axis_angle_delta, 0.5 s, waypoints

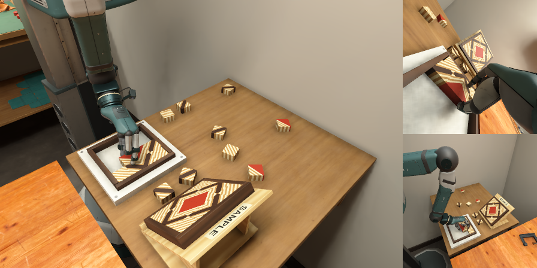R 425 -147 43, 23 -31 -92, 96 -10 27, 28, tips 15 16 125, 15 75 125, 6 43 73. Base. Camera 913 -381 575, -51 54 -67, 73 68 0

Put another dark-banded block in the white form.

position: 0.9 0.8 2.6; rotation: -0.43 0.28 0.86 4.0; gripper: 2.7; thumb: 0.0 0.1 0.0; index: 0.0 0.0 0.0; middle: 0.0 0.1 0.0
base: 0.0 0.0 0.0
